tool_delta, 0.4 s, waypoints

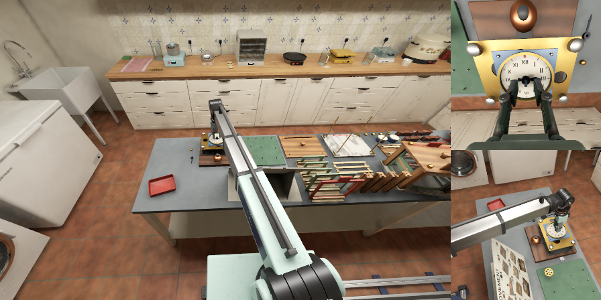R -57 761 829, 0 100 0, -100 0 -5, 30. Base. Head -2 48. Camera 900, 0 74 67, 100 0 0

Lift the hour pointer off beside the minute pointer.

R500500516500500500471 B500500500
